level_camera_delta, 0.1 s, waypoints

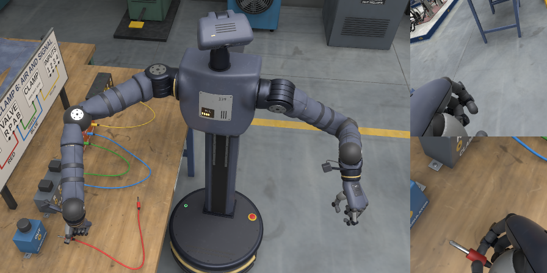R -487 1309 747, -29 85 -45, 9 49 87, 1, tips 19 35 106, 18 57 108, 6 46 63, -10 43 55, -22 42 51. L 451 1149 744, -22 97 -10, -40 1 92, 14, tips 17 -26 106, 17 -68 108, 6 -44 74, -10 -40 66, -22 -39 59. Base. Camera 1366, 0 72 70, 100 0 0

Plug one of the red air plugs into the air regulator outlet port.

R488508504499501500499t502516491i504483490m500499500r500499500l501499501 L501500500500500501501t499500500i500499500m500500500r500500500l500500500
